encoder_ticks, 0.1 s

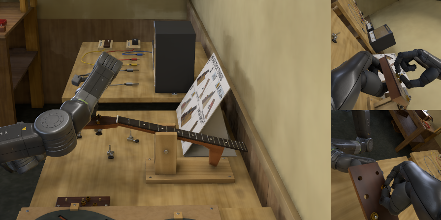R joints 108 10 -75 63 121 -88 -56, 509 51 195, 0 0 -100, -43 90 -1, 1, tips 18 35 106, 19 57 108, 7 43 71, -10 41 63, -21 40 57. L joints 44 9 -67 117 109 101 -21, 498 52 172, 94 -19 29, -20 -98 0, 5, tips 15 -32 124, 15 -60 125, 7 -45 63, -10 -43 56, -22 -42 51. Torso joints 176. Base. Camera 295 -1468 865, 28 88 -39, 96 -30 2
3279,2157,1196,2769,3428,1041,1409,1,18,35,106,19,57,108,7,43,71,-10,41,63,-21,40,57,2551,2155,1282,3379,3284,3198,1809,5,15,-32,124,15,-60,125,7,-45,63,-10,-43,56,-22,-42,51,176,0,0,2048

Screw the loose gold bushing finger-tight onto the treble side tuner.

3313,2264,1138,2979,3310,1253,1820,0,18,40,104,20,52,105,7,43,69,-10,41,62,-21,40,56,2551,2155,1284,3379,3285,3198,1809,0,22,-52,117,18,-42,119,7,-45,63,-11,-43,56,-21,-41,51,176,0,0,2048
